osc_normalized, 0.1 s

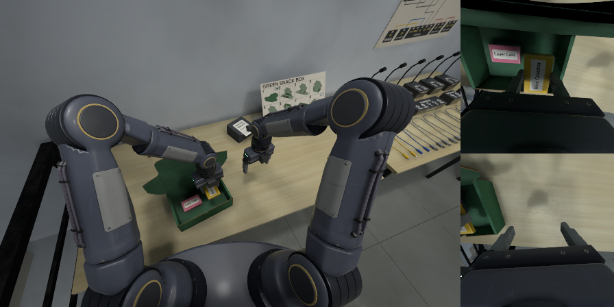R 467 -152 162, 0 0 -100, 40 -92 0, 97. L 405 47 117, -1 0 -100, 40 -92 0, 54. Base. Head -5 52. Camera 48 -7 797, 61 -5 -79, -9 -100 0

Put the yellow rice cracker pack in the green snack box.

[0.000, 0.000, 0.000, 0.000, 0.000, 0.000, -0.77, 0.012, 0.011, -0.079, 0.000, 0.000, 0.000, 0.16, 0.000, 0.000, 0.000, 0.000, 0.000]
